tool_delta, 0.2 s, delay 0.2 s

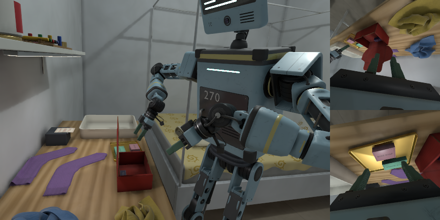R -127 427 1090, -48 86 -16, 34 1 -94, 89. L 49 286 627, -63 71 33, -46 0 -89, 32. Base. Camera 523, 2 24 97, 100 -7 0

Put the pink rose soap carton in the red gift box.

R506501510500500500500 L500500500
